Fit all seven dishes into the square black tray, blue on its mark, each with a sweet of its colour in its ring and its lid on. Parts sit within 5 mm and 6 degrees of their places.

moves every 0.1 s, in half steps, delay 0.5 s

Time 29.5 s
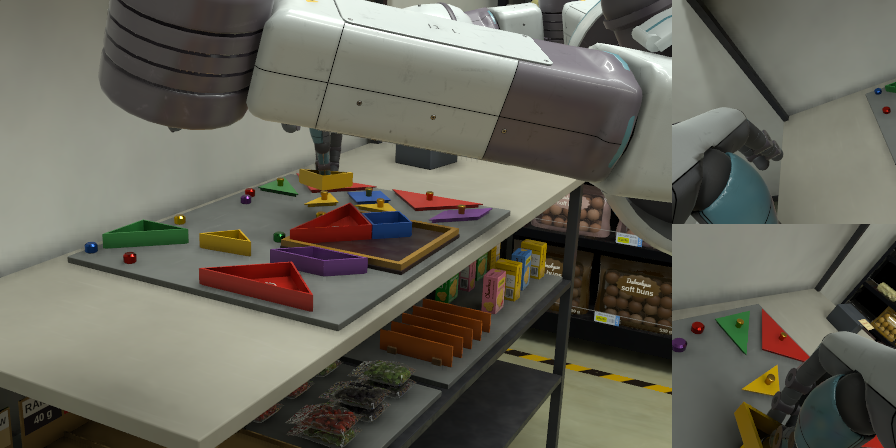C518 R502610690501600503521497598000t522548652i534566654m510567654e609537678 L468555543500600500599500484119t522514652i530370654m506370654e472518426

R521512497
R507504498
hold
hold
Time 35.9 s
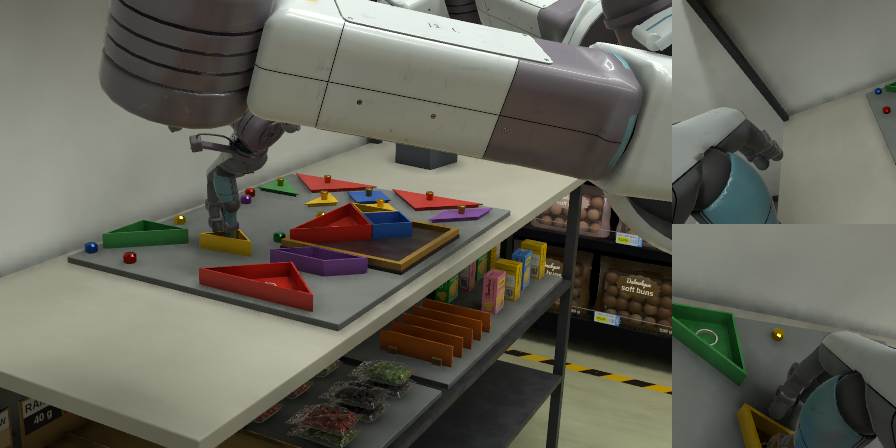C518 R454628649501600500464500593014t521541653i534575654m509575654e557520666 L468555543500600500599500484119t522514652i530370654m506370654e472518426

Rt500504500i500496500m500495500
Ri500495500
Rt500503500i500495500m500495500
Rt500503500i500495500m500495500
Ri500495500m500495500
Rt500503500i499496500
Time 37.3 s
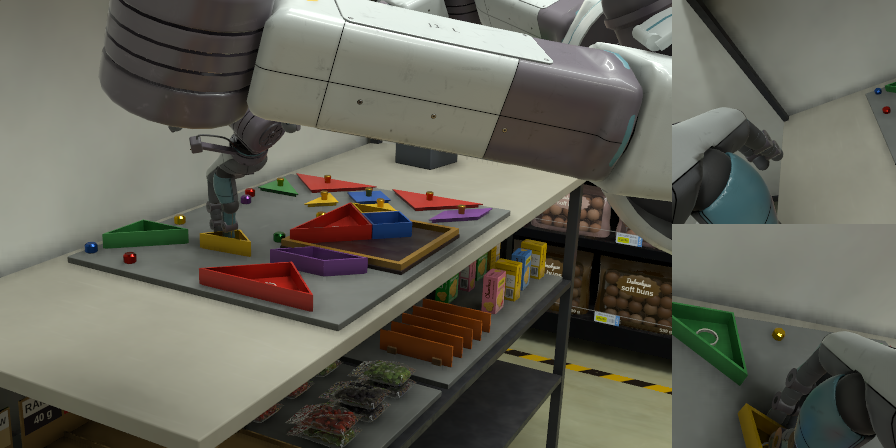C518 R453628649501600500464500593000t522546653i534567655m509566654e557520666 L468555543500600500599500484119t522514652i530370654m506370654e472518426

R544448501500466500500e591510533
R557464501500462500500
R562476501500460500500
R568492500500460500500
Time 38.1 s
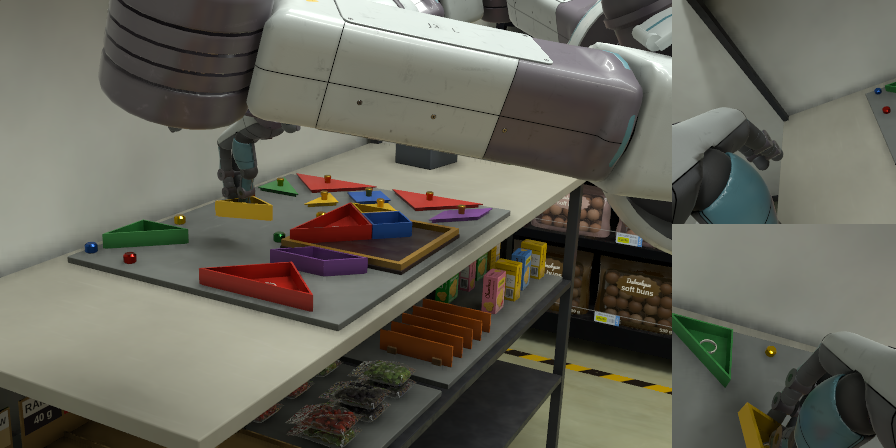C518 R463611649500600501441499581000t521547653i534566655m508566655e582521674 L468555543500600500599500484119t522514652i530370654m506370654e472518426

R568502500500460500500
R567502502500460500500
R568500503500460500500
R570500502499462502500e601584471
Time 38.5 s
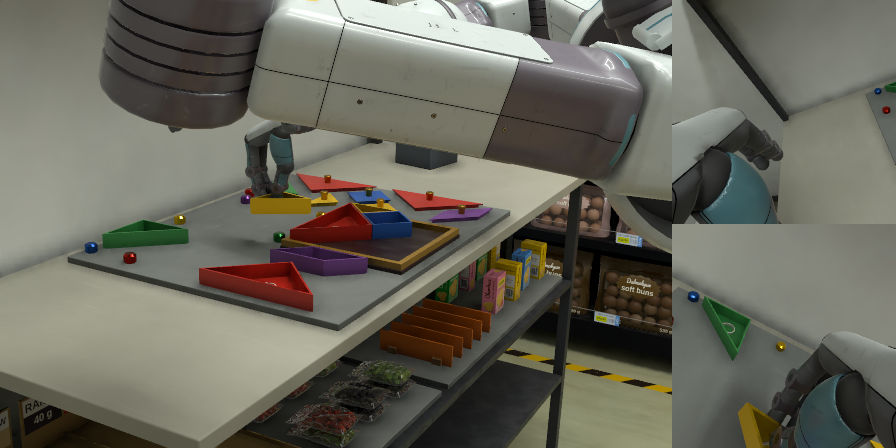C518 R477610649499600502421499562000t521547653i534566655m508566655e606534678 L468555543500600500599500484119t522514652i530370654m506370654e472518426

R570502502500462500500e591574467
R568504500498460499500e582564465
R565506501498460499500e578558464
R567514502498460499500e571546463
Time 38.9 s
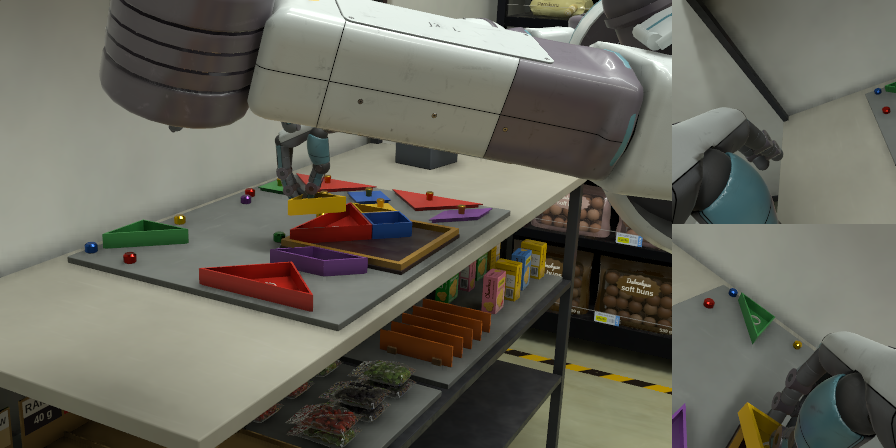C518 R490610649499600502407498538000t521547653i534566655m508566655e628553675 L468555543500600500599500484119t522514652i530370654m506370654e472518426

R567520502500462500500e564540462
R561520502500462500500
R554524501498466499500
R538520501498474499500
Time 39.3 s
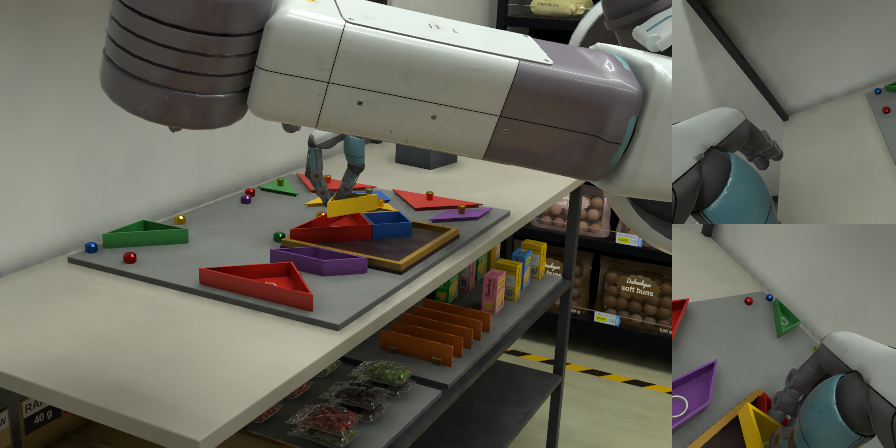C518 R504610648498600501401497511000t521547653i534566655m508566655e645567668 L468555543500600500599500484119t522514652i530370654m506370654e472518426

R518510500498486499500
hold
hold
R500508500501496498500
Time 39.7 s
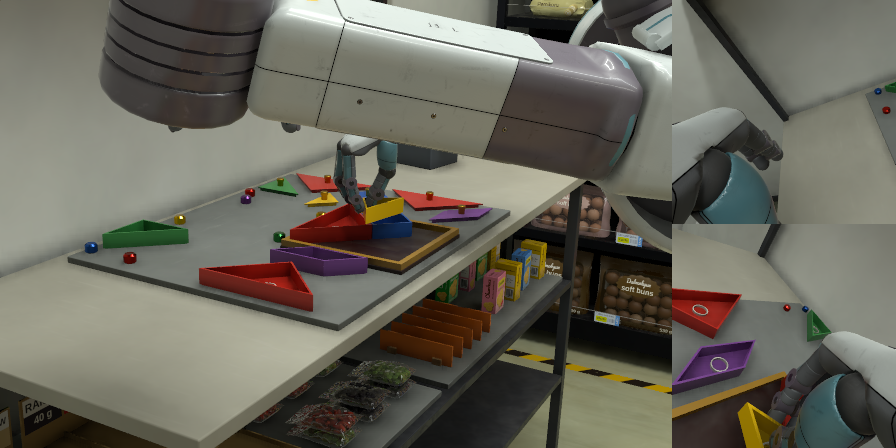C518 R516614648497600501401497488000t521547653i534566655m508566655e655573662 L468555543500600500599500484119t522514652i530370654m506370654e472518426

R500516500501490498500
R500522500
R499522502
R499522502t500511496m500494497
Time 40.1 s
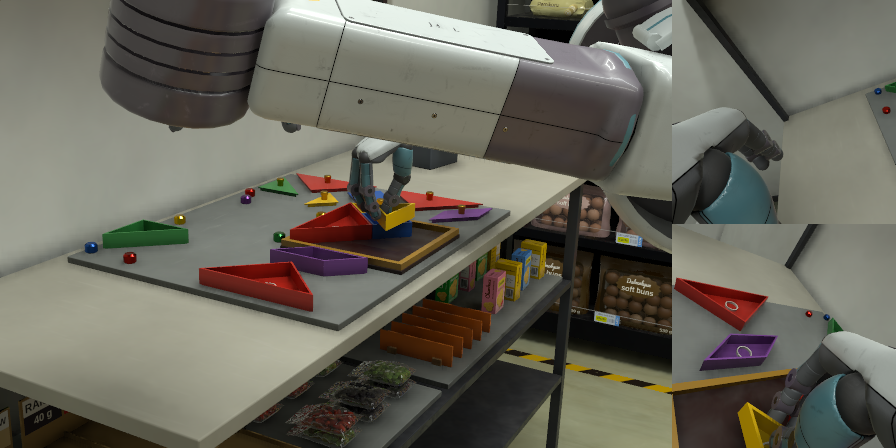C518 R521616648497600500403497476000t521547653i534566655m508566655e659575659 L468555543500600500599500484119t522514652i530370654m506370654e472518426

R499518502
R500516500
R500514500
R499514502
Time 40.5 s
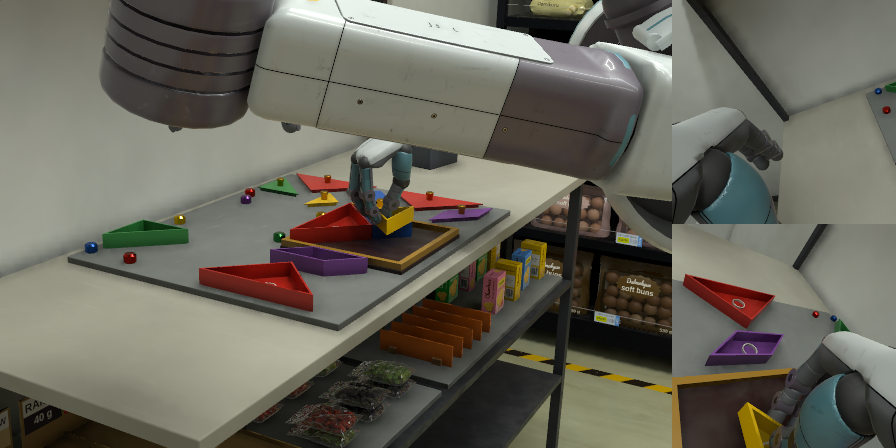C518 R521619648498600500404498472000t521547653i534566655m508566655e659575659 L468555543500600500599500484119t522514652i530370654m506370654e472518426

R499514502
R499512502
R499510502
hold
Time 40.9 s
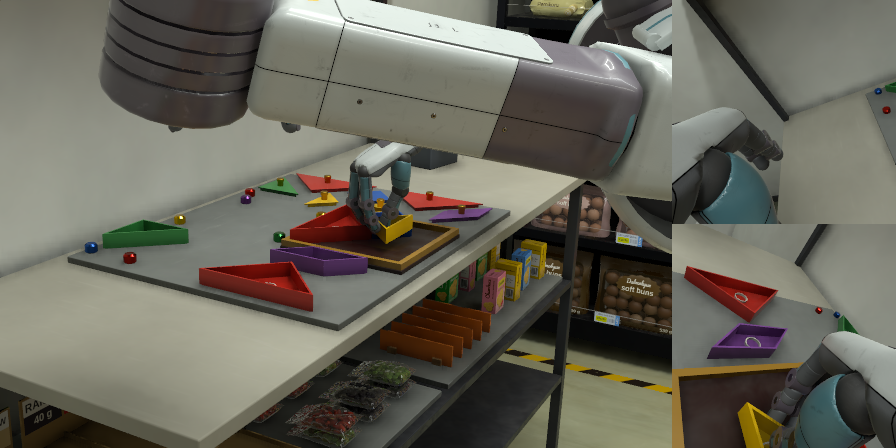C518 R521623649498600500404498472000t521547653i534566654m509565655e659575659 L468555543500600500599500484119t522514652i530370654m506370654e472518426

hold
hold
Rt500508498i499496499m500496498
Rt500503499i500499499m500499499
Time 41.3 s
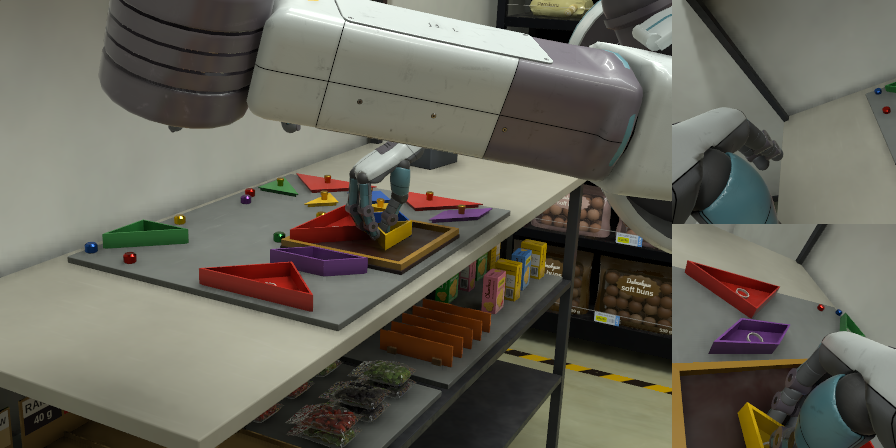C518 R520626649498600500404498472000t521547653i534566654m509565655e659576659 L468555543500600500599500484119t522514652i530370654m506370654e472518426

Rt500499500i500501500m500501500
hold
Rt500499500i500501500m500501500
Ri500501500m500501500
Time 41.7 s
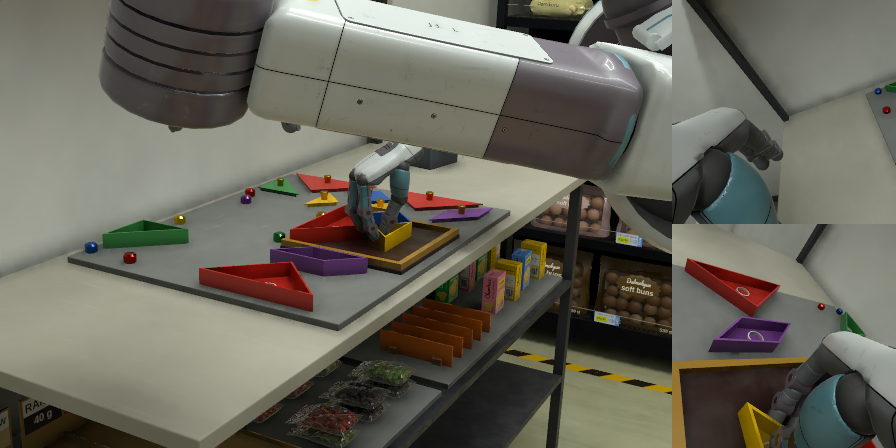C518 R520626649498600500404498472000t521547653i534566655m509565654e659576659 L468555543500600500599500484119t522514652i530370654m506370654e472518426

Rt500497500i500503500m500503500
Rt500494500i500507500m500507500
Rm500507500
Rt500498500
R500496500
R498478499502498501500t500501500e500492503
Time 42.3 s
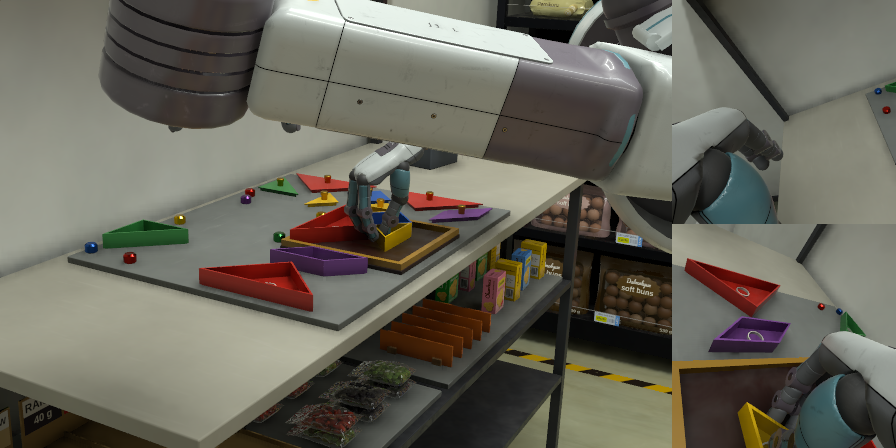C518 R520626649498600500404498472003t521545653i534568655m509567655e659576659 L468555543500600500599500484119t522514652i530370654m506370654e472518426

R494458492500496500500e492488509
R479444472500488500500e471476522
R463444450500480500500
R445462429501474498500
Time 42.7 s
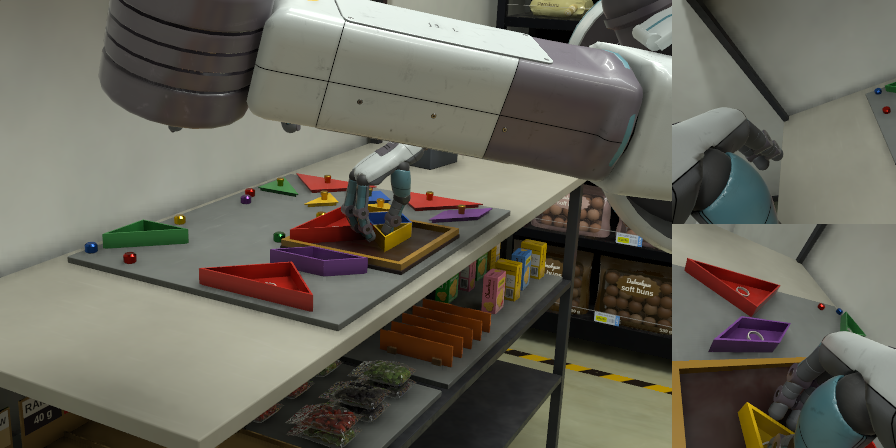C518 R520626649498600500404498472014t521540653i534575655m509575655e659576659 L468555543500600500599500484119t522514652i530370654m506370654e472518426

R435484419500472497500
R429498413500470497500
R429498411498470499500
R429500411500470500500
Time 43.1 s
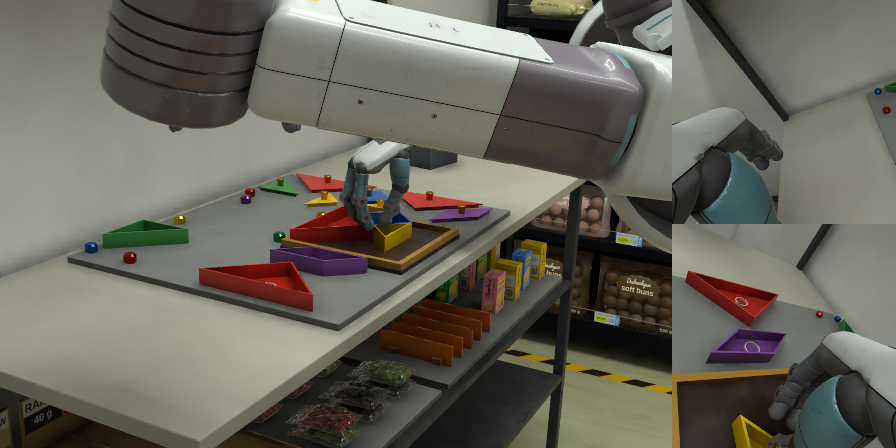C518 R518617646497600500406497467014t521540653i534575655m509575655e654571663 L468555543500600500599500484119t522514652i530370654m506370654e472518426

R432500410500470500500
R432500410500470500500
R429500411497472500500e353394503
R429504411497472500500e353406490
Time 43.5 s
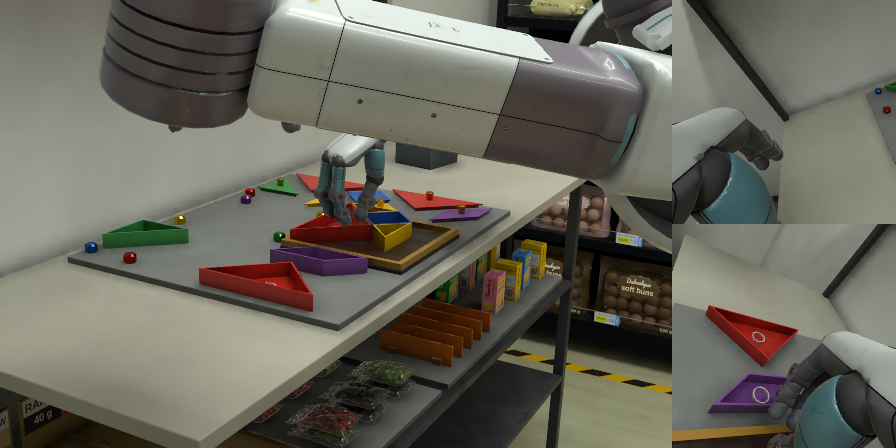C518 R504614630499600500414499449014t521540653i534575655m509575655e633557673 L468555543500600500599500484119t522514652i530370654m506370654e472518426

R431512412498472499500e354424480
R434520417500472500500e360444473
R439528424500474500500
R451532440499478502500
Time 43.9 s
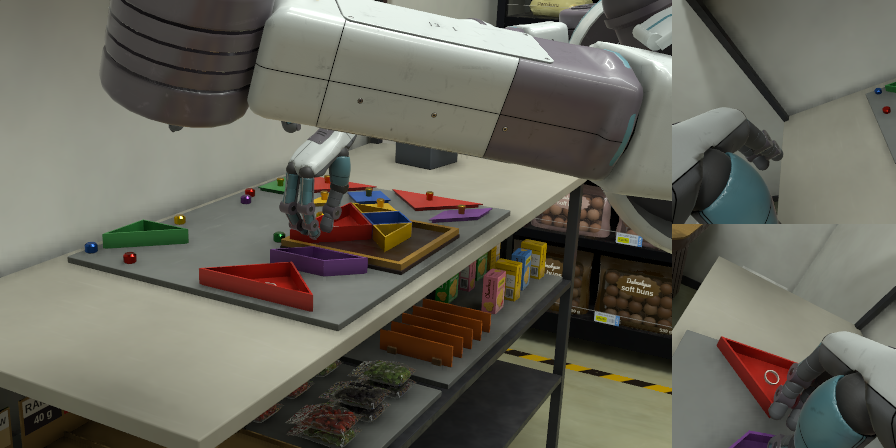C518 R491614612500600501427500432014t521541653i534575655m509575655e605534678 L468555543500600500599500484119t522514652i530370654m506370654e472518426

R464530456499484502500
R483520477499492502500
R494506492
hold
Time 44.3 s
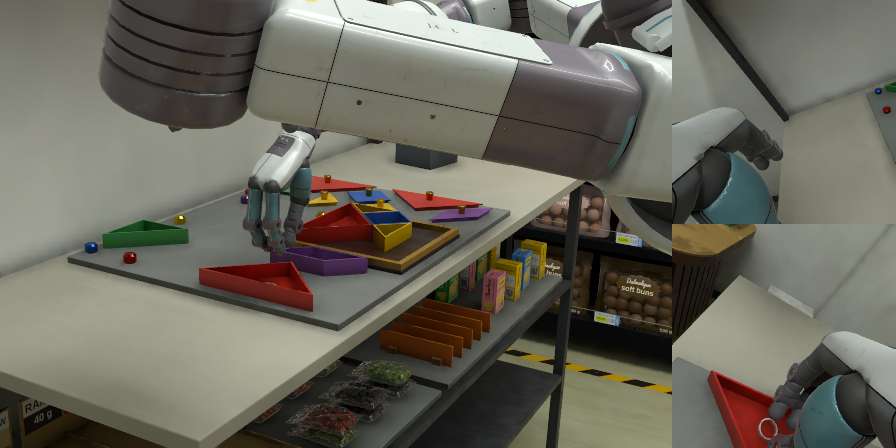C518 R477617595501600501441501419014t521541653i534575655m509575655e576521673 L468555543500600500599500484119t522514652i530370654m506370654e472518426

hold
hold
R500508500500498500500
R500514500
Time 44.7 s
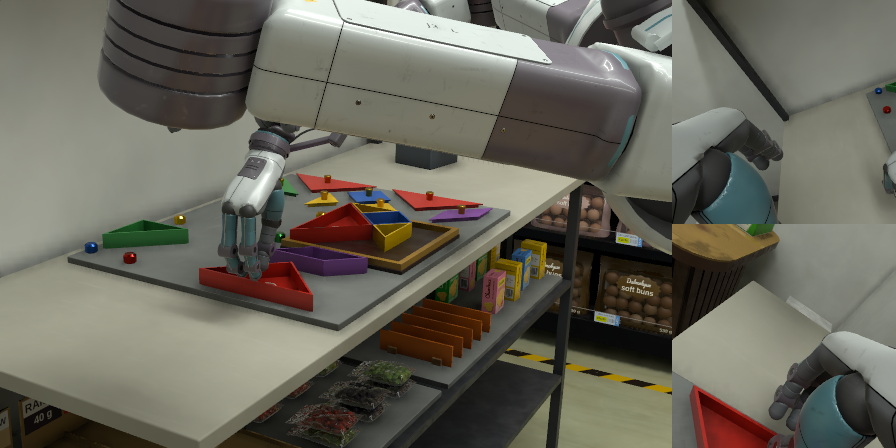C518 R470622587501600501449501414014t521541653i534575655m509575655e566521670 L468555543500600500599500484119t522514652i530370654m506370654e472518426

R500522500
R500522500
R500522500
R500518500
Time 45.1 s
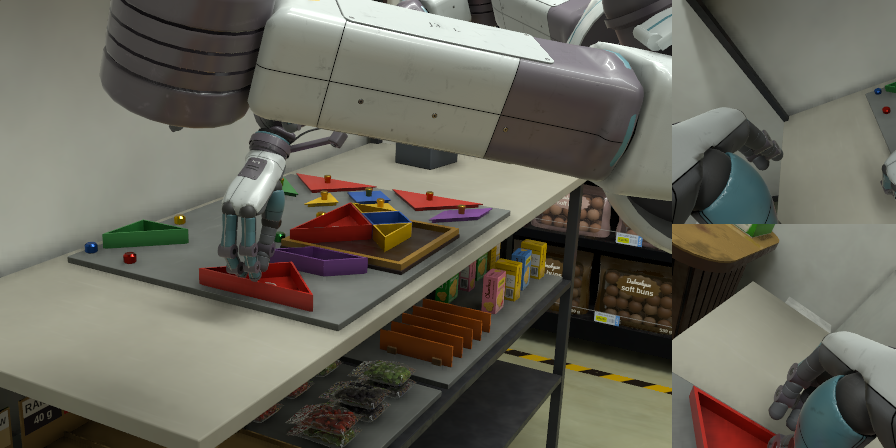C518 R471621587500600500449500414014t521541653i534575655m509575655e566521670 L468555543500600500599500484119t522514652i530370654m506370654e472518426

R500512500
hold
hold
hold
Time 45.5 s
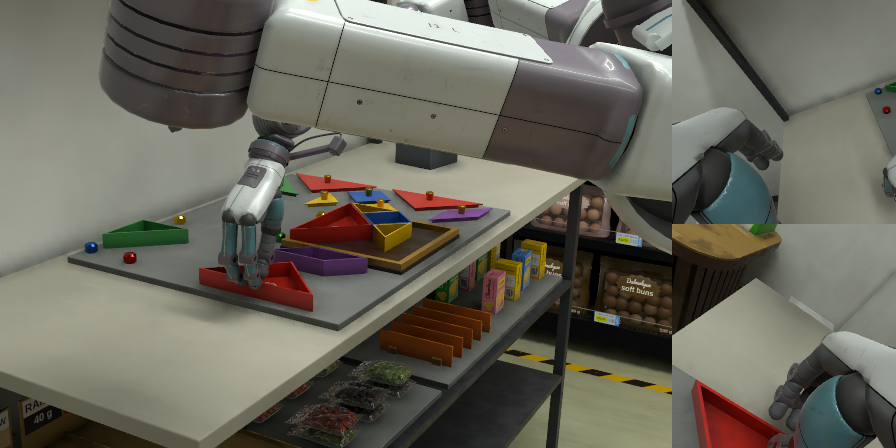C518 R471626587500600500450501414014t521541653i534575655m509575655e564523669 L468555543500600500599500484119t522514652i530370654m506370654e472518426

Rt500503500i500496500m500496500
Rt500504500i500495500m500495500
Rt500504500i500495500m500494500
Rt500504500i500494500m500494500
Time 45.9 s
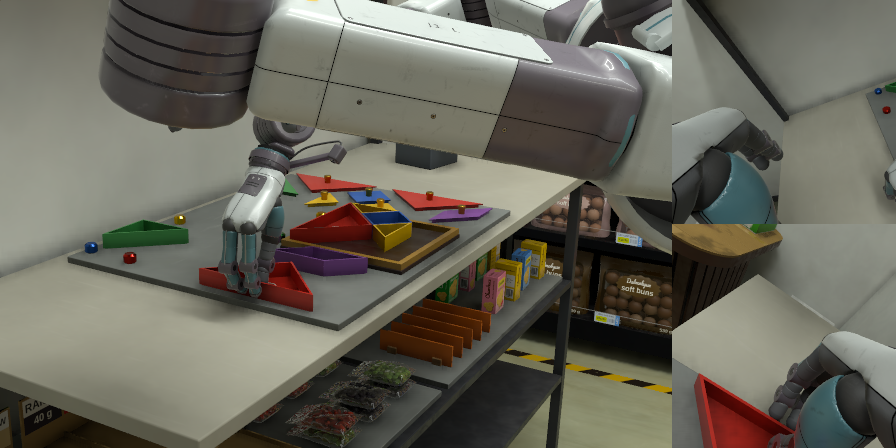C518 R471628587500600500450501414014t521541653i534575655m509575655e564523669 L468555543500600500599500484119t522514652i530370654m506370654e472518426

Rt500504500i500494500m500494500
Rt500504500
R500488500t501504499i499498499m499498499
R502466501t502513495i498494497m499494496
R506438508t503522491i497490495m499490494
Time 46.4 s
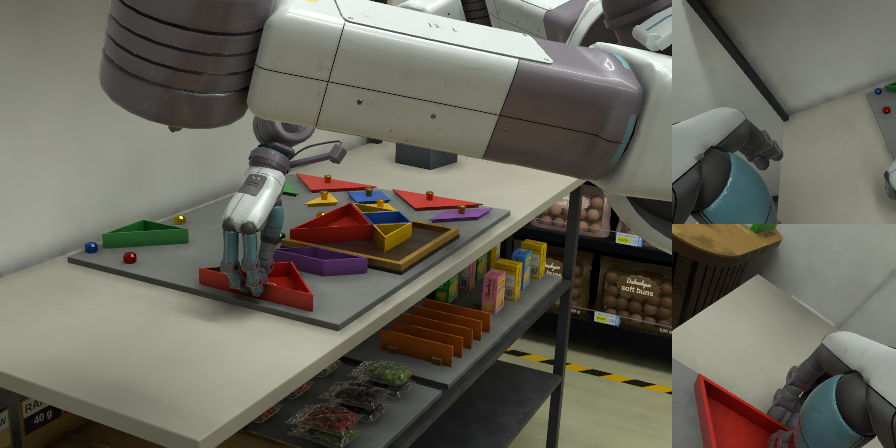C518 R471628587500600500450501414003t521545653i534569655m509568655e564523669 L468555543500600500599500484119t522514652i530370654m506370654e472518426

R516416519t503524490i497488495m499489494
R532416540t503524491m499488494
R551438567
R564468589
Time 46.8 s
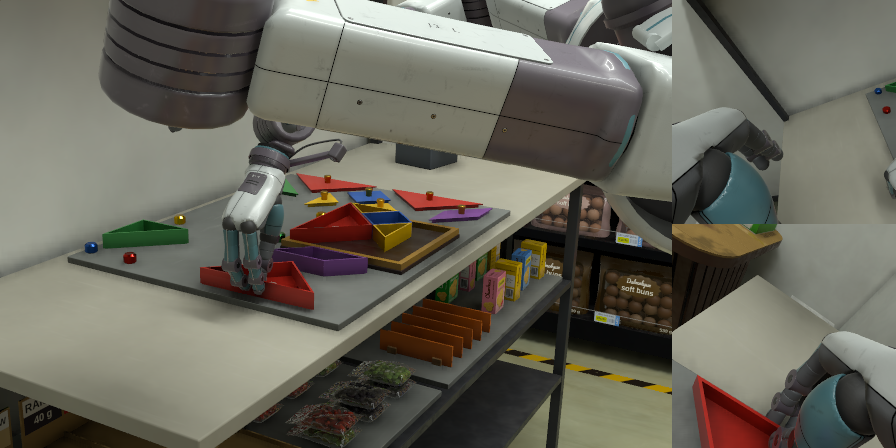C518 R471625587500600500450500414000t521547653i534566655m509566655e565522669 L468555543500600500599500484119t522514652i530370654m506370654e472518426

R570488597501502498500t502523491i497488495
R570498599
R572504598
R571512595
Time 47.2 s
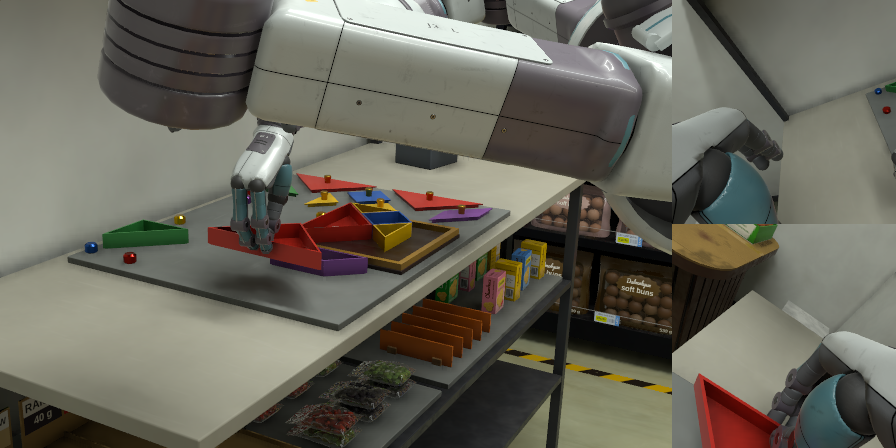C518 R476610594500600500450500414000t522548653i534566654m510565654e579521674 L468555543500600500599500484119t522514652i530370654m506370654e472518426

R568524590500502497500
R557530578
R543532563
R527524542
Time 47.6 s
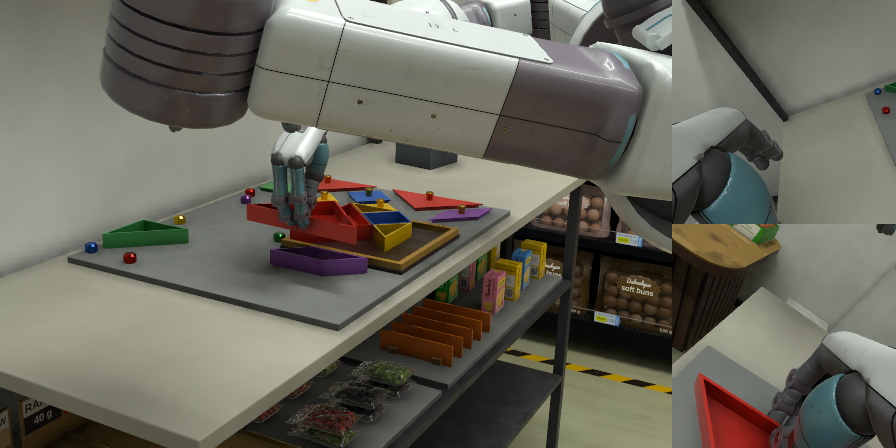C518 R491608614499600501449500414000t522548653i533566654m511565654e604534678 L468555543500600500599500484119t522514652i530370654m506370654e472518426

R513514519
hold
hold
hold
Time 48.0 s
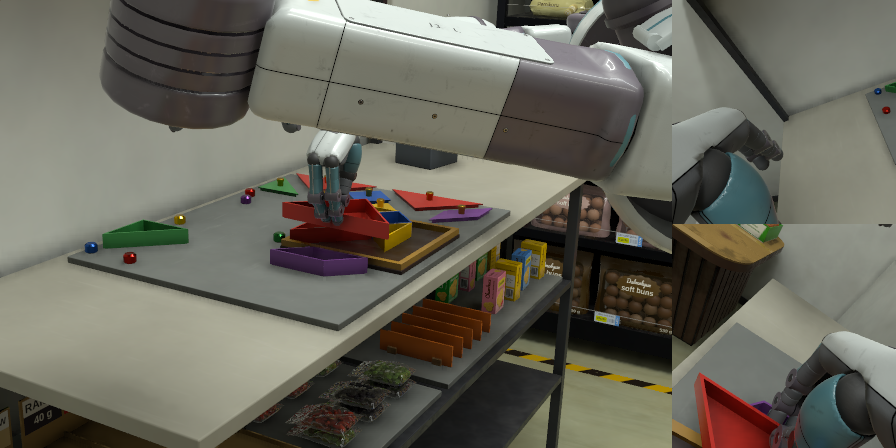C518 R503613629500600500448500415000t522548653i533566654m511565654e622547676 L468555543500600500599500484119t522514652i530370654m506370654e472518426

R500512500500496500500
R498524499500492500500
R498528499
R499524502
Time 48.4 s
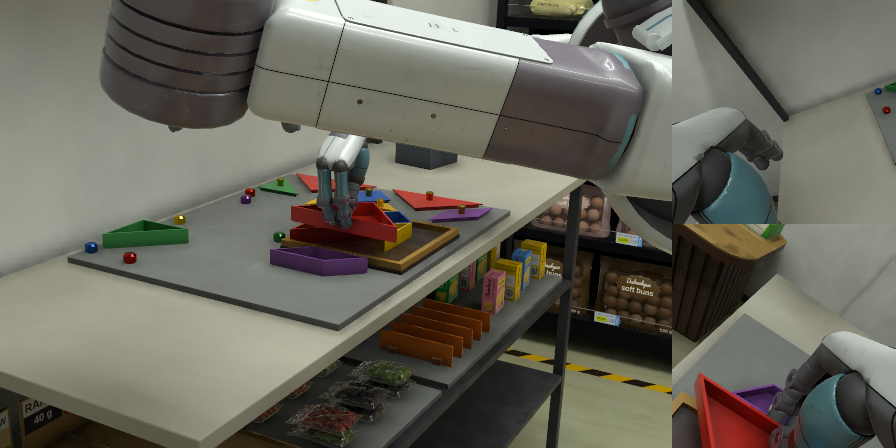C518 R504615631501600500448501415000t522548653i533566654m511565654e624549676 L468555543500600500599500484119t522514652i530370654m506370654e472518426

R500520503
R503520505
R505518504
R503514503
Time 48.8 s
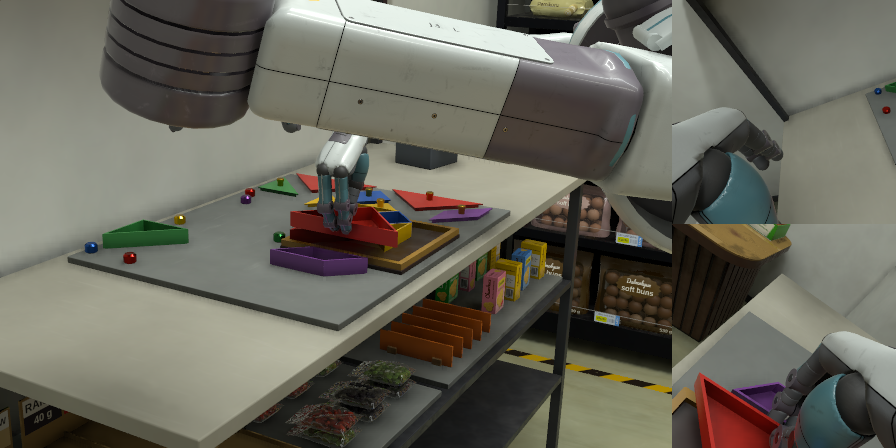C518 R504618631501600500451501413000t522548653i533566654m511565654e622547676 L468555543500600500599500484119t522514652i530370654m506370654e472518426

R499512502
R499512502
R500512500
R500508500i498489496
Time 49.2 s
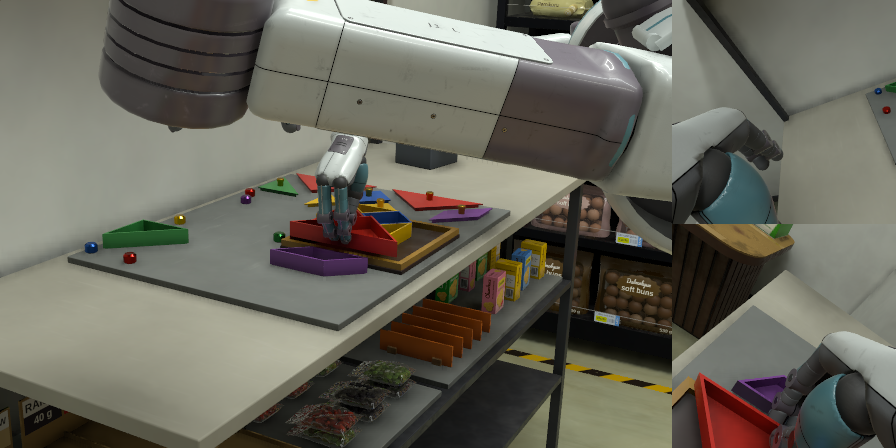C518 R505622632501600500451501413000t522548653i533566654m511565654e622547676 L468555543500600500599500484119t522514652i530370654m506370654e472518426

hold
hold
hold
Rt501512496i499495498m498494497
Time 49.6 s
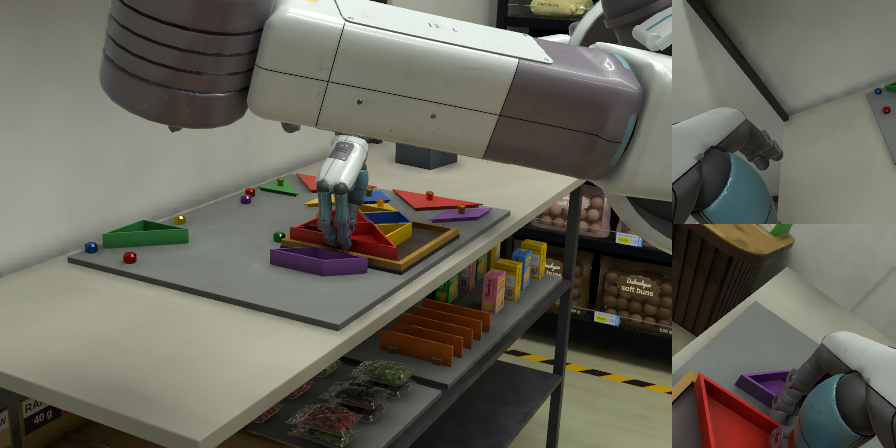C518 R505625632501600500451501413000t522548653i533566654m511565654e621547677 L468555543500600500599500484119t522514652i530370654m506370654e472518426

Rt500501500i499500500m500499500
Rt500499500i500501500m500501500
Ri500501500
Rt500500499i500501500m500501500
Ri500502500m500501500
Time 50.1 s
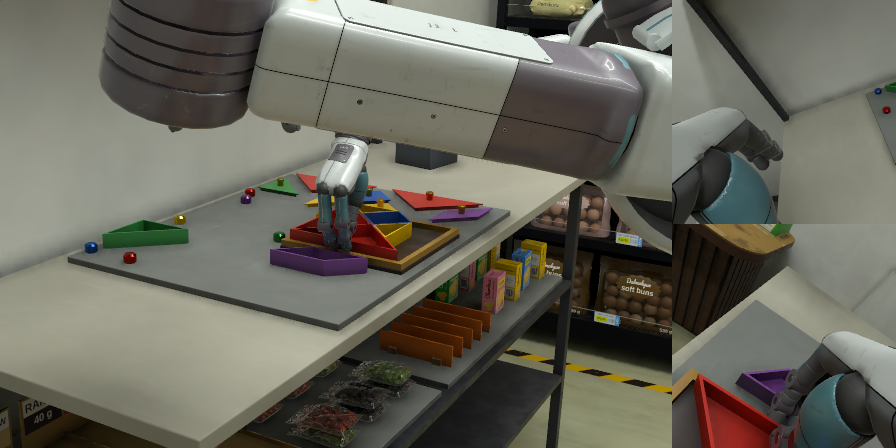C518 R505625632501600500451501413000t522548653i534566655m510565654e621547677 L468555543500600500599500484119t522514652i530370654m506370654e472518426

Rt500496500i500506500m501506500
Rt500493500i500511500m500511499
Ri500507500m499509500
Rt500498500i500503500m498503500
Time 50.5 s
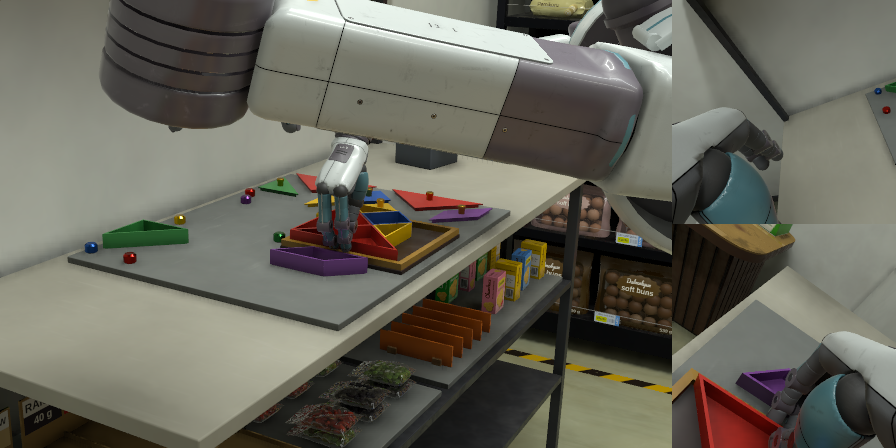C518 R505625632501600500451501413001t522545653i534567655m510567655e621547677 L468555543500600500599500484119t522514652i530370654m506370654e472518426

R498490499t500501500i500499500
R498468496
R489452485
R475448465500502500500
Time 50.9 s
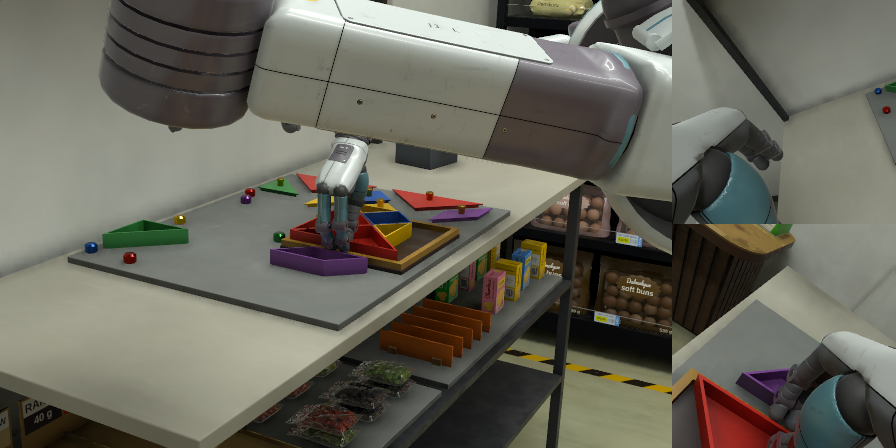C518 R505625632501600500451501413016t522539653i534576655m510576654e621547677 L468555543500600500599500484119t522514652i530370654m506370654e472518426

R459468447
R449500433500504500500
R451526434e421450503
R460532445
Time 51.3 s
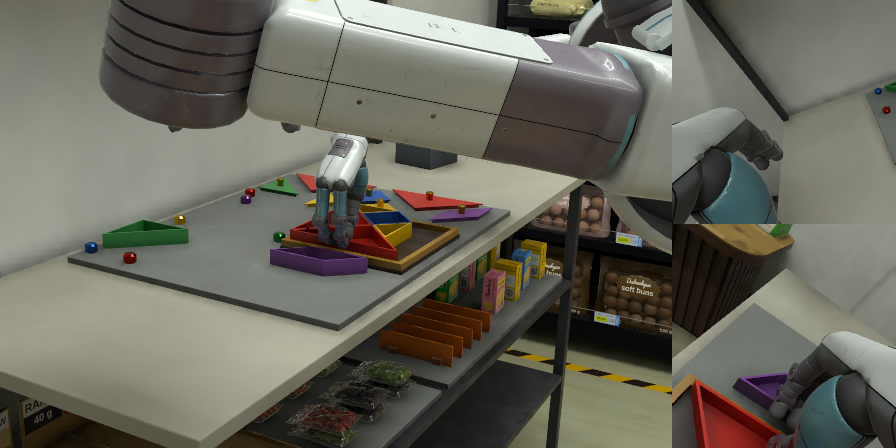C518 R504620631501600500451501413015t522540653i534575655m509576654e621547677 L468555543500600500599500484119t522514652i530370654m506370654e472518426

R475524465499502502500
hold
R500502497
R503500500
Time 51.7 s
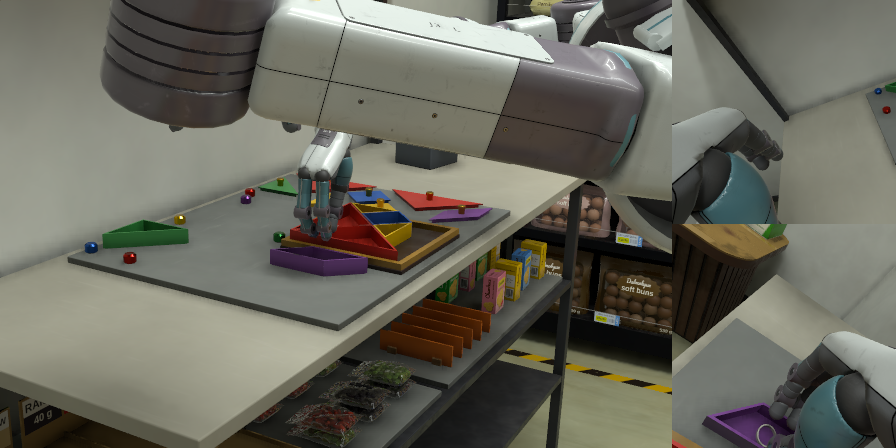C518 R495618620501600501449501414015t522540653i534575655m509576654e608537678 L468555543500600500599500484119t522514652i530370654m506370654e472518426

hold
R500502500
R500508500
R500514500
